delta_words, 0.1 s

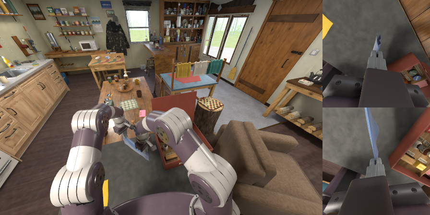R -103 648 356, -1 100 -1, 54 1 84, 2. L -259 645 467, 0 100 -1, 54 1 84, 2. Base. Camera 894, 0 63 77, 100 0 0

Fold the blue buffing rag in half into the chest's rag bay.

R left 2 tipaway 0 open 2 L left 2 tipaway 0 close 2 B515474440
